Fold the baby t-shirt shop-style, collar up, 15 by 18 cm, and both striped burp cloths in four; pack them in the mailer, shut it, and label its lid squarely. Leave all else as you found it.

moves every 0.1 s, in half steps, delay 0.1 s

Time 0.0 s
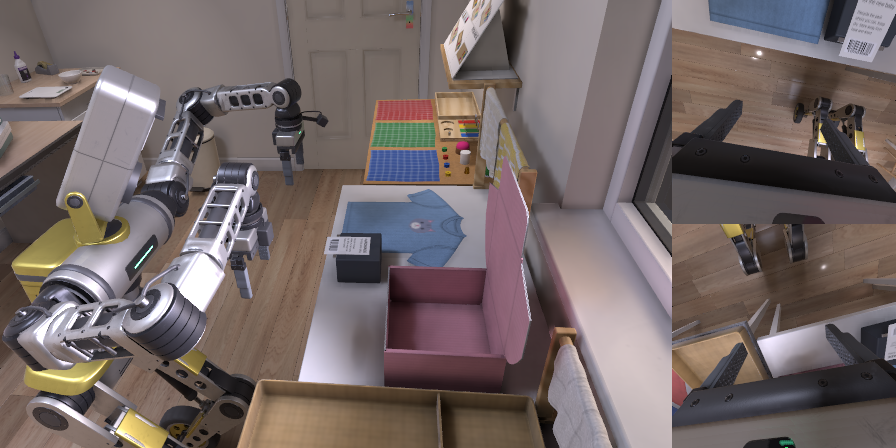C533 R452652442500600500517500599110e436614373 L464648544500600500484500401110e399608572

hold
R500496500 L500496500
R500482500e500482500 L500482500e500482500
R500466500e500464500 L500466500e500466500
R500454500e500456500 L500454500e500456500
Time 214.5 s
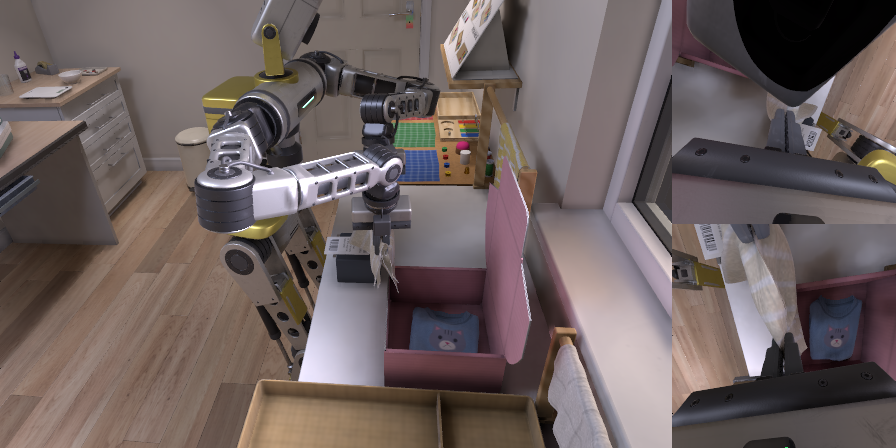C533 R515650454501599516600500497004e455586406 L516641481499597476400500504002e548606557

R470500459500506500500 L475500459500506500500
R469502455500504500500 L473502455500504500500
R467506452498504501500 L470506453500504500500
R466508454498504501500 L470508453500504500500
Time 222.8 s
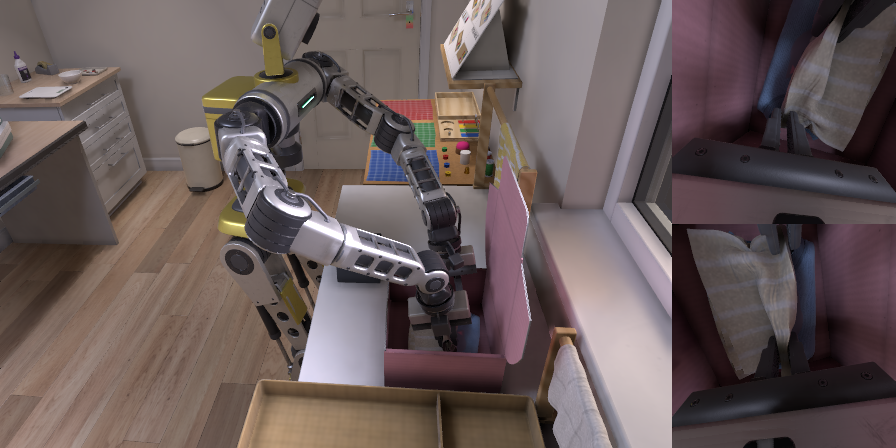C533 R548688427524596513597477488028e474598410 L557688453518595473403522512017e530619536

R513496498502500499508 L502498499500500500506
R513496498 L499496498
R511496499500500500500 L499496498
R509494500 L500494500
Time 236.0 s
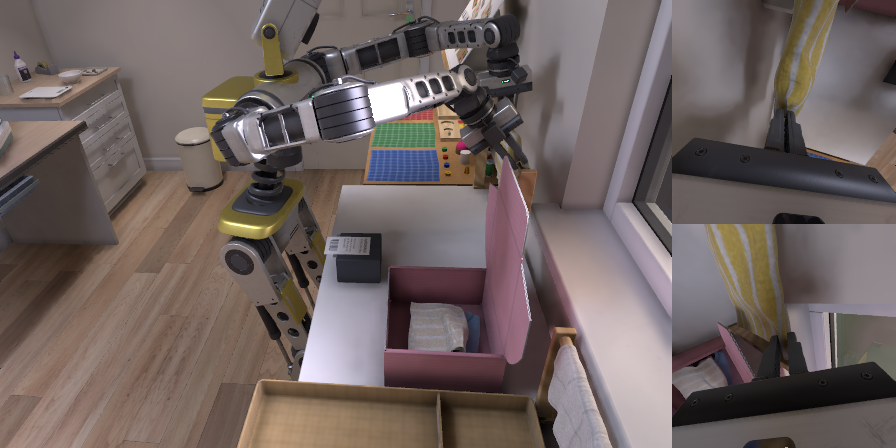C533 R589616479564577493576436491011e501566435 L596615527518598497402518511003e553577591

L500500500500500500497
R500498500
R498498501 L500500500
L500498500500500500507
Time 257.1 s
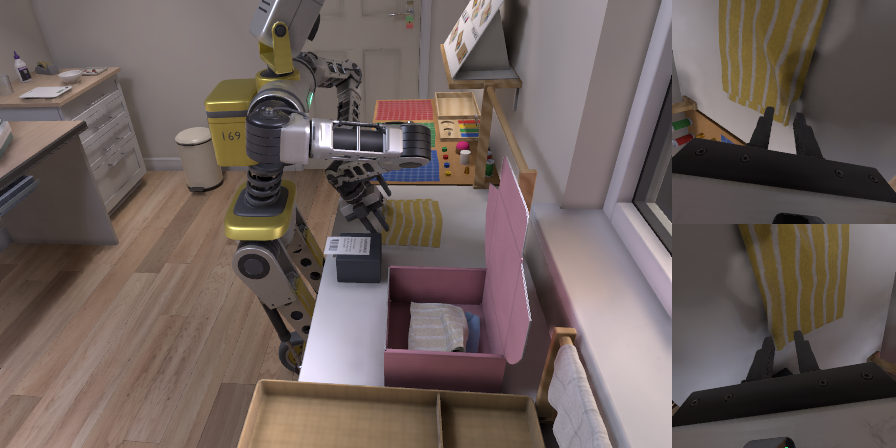C533 R521692535549587494586450490028e534608491 L527692583549587495414550510029e502617653

R494488501 L494488501
hold
L500498500
R500500500
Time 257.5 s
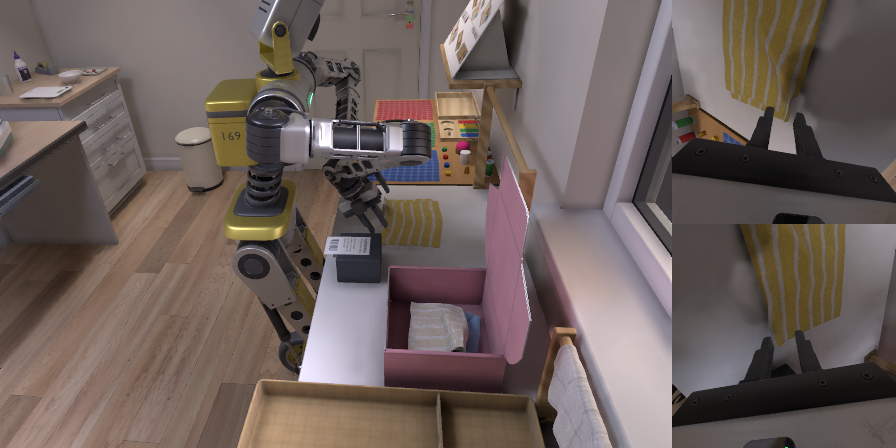C533 R520690536549587494586450490031e534607492 L526690584549587495414550510029e501616654

hold
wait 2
R506494499502496504500 L502494499497498504503
R513488498502494508504 L504488498497496508504
R521482498503490514500 L507480496496494513500
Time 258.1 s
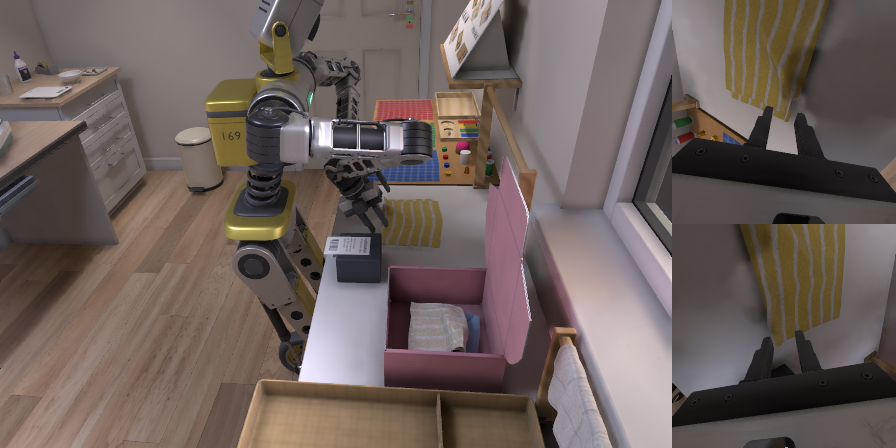C533 R521689536547588496588453491035e535604489 L526689583547588494412547508033e501615654

R527476500504486518505 L507476496496490518500
R531476500506482521500 L507476496494488523500
R534480501505480524504 L504480494492486524500
R539486503503476519500 L503486492491480518500
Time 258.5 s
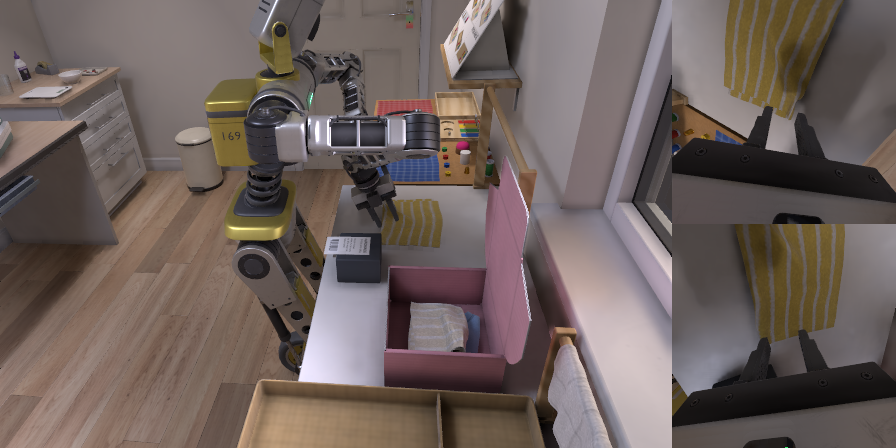C533 R528684536532594505595467502044e536595477 L527684582533594493406533498033e503610654

R539494503500470513504 L500494491490474512500
R541496506501468511500 L500498491491472509500e513498494
R544496507501470511504 L499498489491472509500
R545498509499470512500 L498496487491472509500
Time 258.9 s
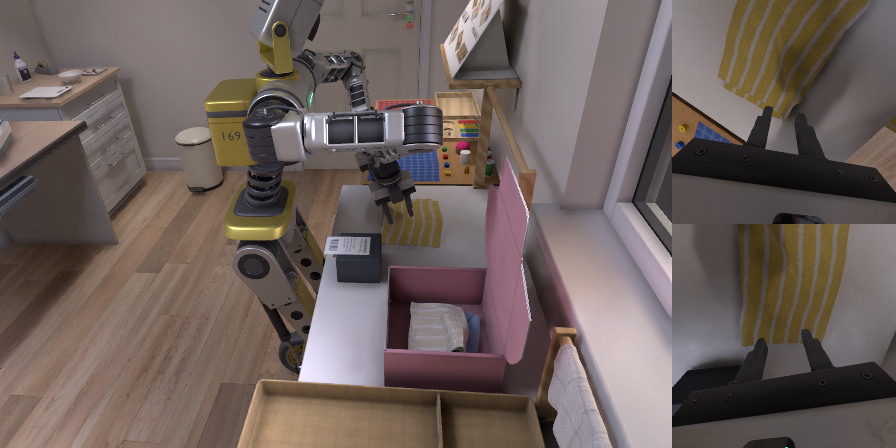C533 R537682537521597511594476523052e536589471 L528682580527596493406524477033e505610653

R542498512499468512504 L496498487491470509500
R538498514501468511500 L497500486490470507500
R536498513501468511503 L498500483490472507500
R530500516501468511500 L498498483491472509500
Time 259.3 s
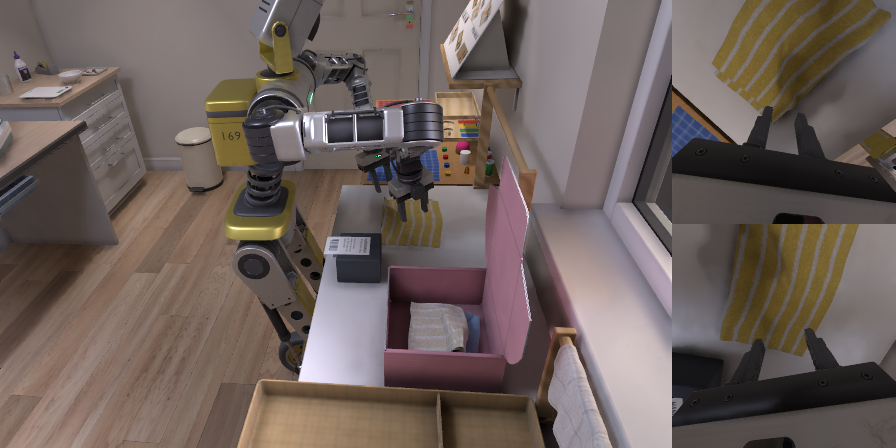C533 R546682540510598515588485545059e535589471 L527682577522597491412516454033e507612651

R527500518499468512504 L496500484491472509500
R521500516498468510500 L498500483491470504500
R517502516498466505504 L501502484494468501500
R517504516497466504500 L502502481494468501500
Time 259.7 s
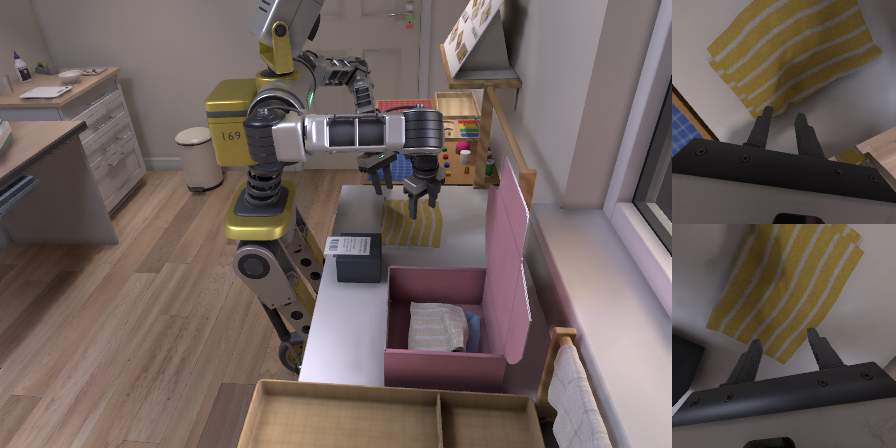C533 R551682543499599515575491565067e536593474 L527682573521597490425509434033e509614649

R516504519496466504504 L502504481494468501500
R516504519496468504500 L502506481494468501500
R514506520497468504504 L504506480494468501500e517514480
R514508520497468504500 L503508479495468503500e518516478
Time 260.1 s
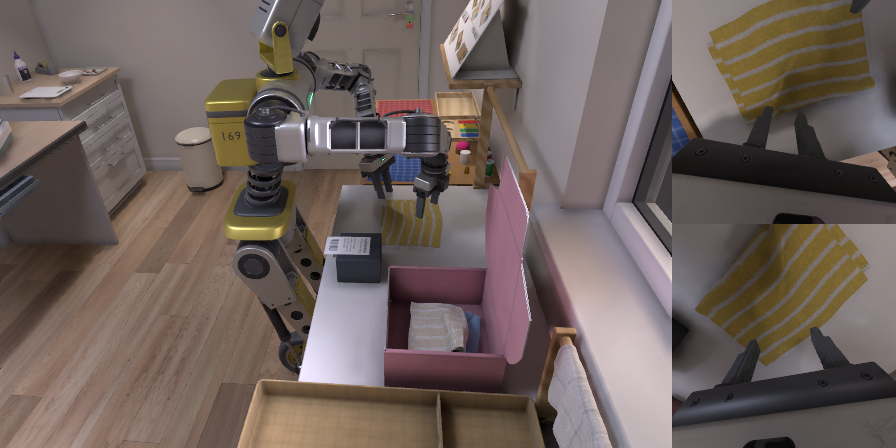C533 R555683548492599511557495582075e536598480 L527683569522597491444505418033e512619645

R513510521496468506503 L503508479495470503500
R508510521496470504500 L501510479494472501500
R504508518497474504500 L502508481496476500500
R504504513499482503500 L502506486496482500500
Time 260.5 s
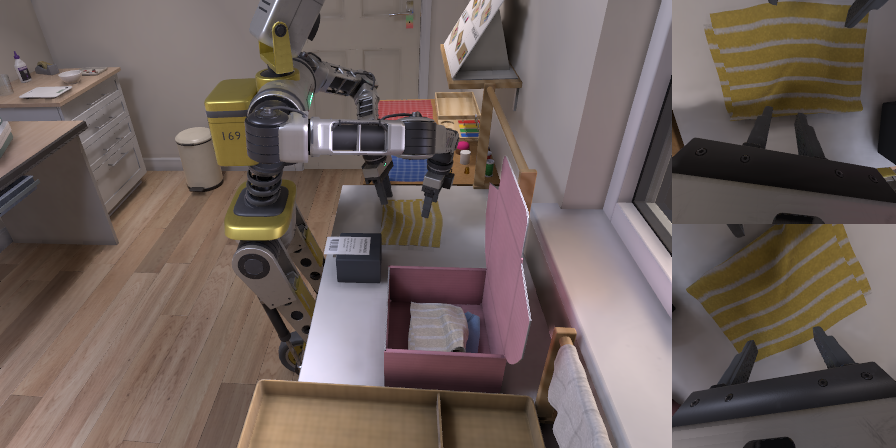C533 R557685551487599507540499592078e535602487 L527685565523597492461501408033e514622642

R502504508500488500500 L502504490497488499500
R500502504500492500500 L500502496500494500500
L499500498500498500500
L500500500
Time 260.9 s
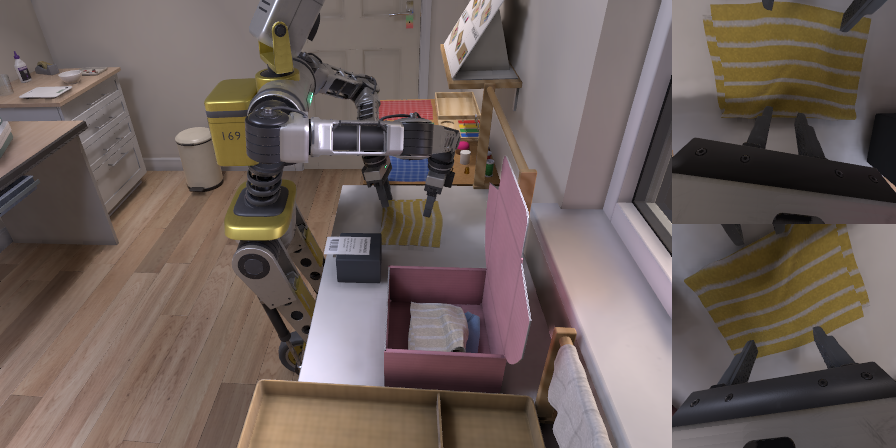C533 R557686553485599505532500595078e535603491 L528686563523597492468500405033e515625639

hold
R500500500499500498503
R501502502499498498500 L502502499500498500500
R500504504500496500500 L503504496501494502503
R499506507500492500500 L501508493499490503500
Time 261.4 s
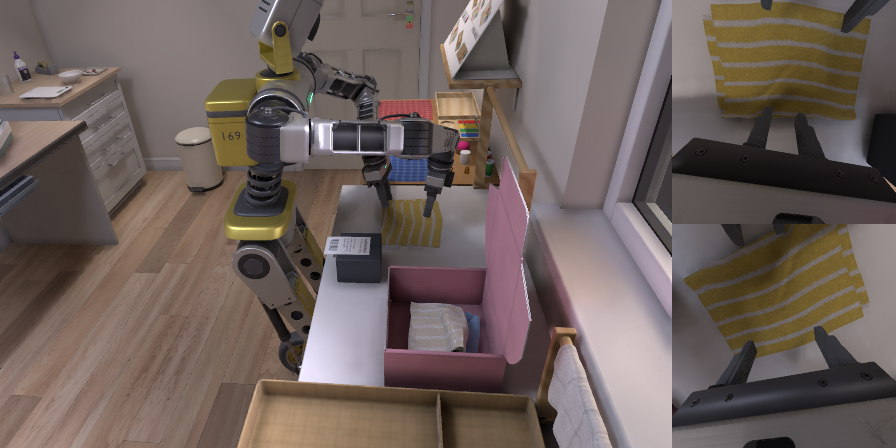C533 R557686553486599505531500595081e535603491 L528686563524597492469500405033e515625639

R498508510500488500500 L502510490499488503500
R498510510500484500500 L502514490499486503500
R497510508500484500504 L503516492499484503500
R499510507502484499500 L501518493499482503500
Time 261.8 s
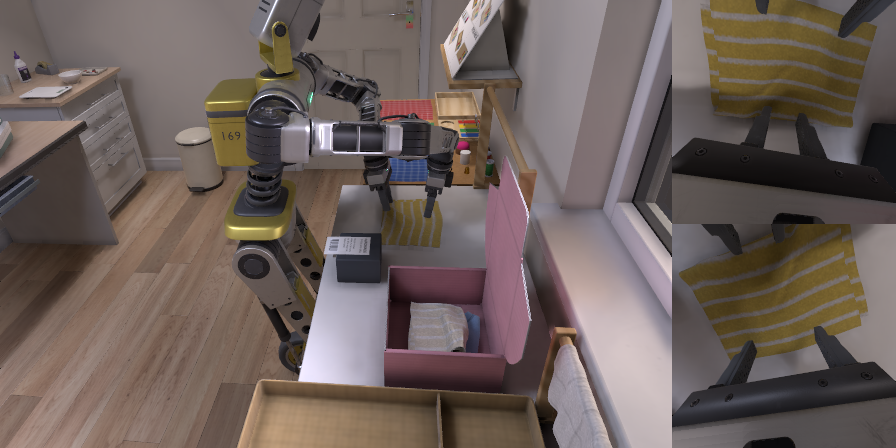C533 R557688555485599504522500597081e534605494 L528688561522597494477499403036e515628636

R497510508502484499500 L500520496500482504500
R496512506500488500500 L500522496
R497512504 L501522497500496500500
R499510503 L500520500
